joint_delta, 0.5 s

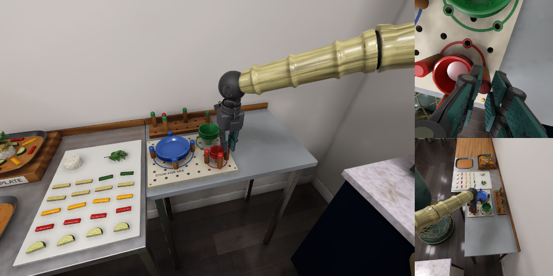R joints 127 35 51 112 -66 -66 52, 677 -121 76, 0 0 -100, 17 -98 0, 15. Torso joints 568. Base. Head -4 39. Camera 136 -6 550, 78 -5 -63, -7 -100 0

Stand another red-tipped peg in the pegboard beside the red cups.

R501497499499499497501511 B500500500
